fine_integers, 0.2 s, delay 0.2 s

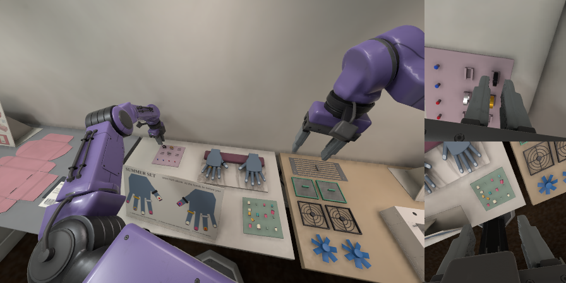R 447 -110 420, 0 0 -100, 0 -100 0, 60. L 553 562 68, -1 -1 -100, 98 21 -1, 18. Base. Camera 124 33 705, 63 27 -73, 40 -92 0
44686,-10974,41971,-31413,32,76,6000,55280,56239,6810,19712,24446,-162,1841,0,0,0

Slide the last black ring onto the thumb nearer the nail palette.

44651,-11065,41971,-31410,32,80,6000,55319,56341,6142,19128,24911,-149,1841,4,0,-1
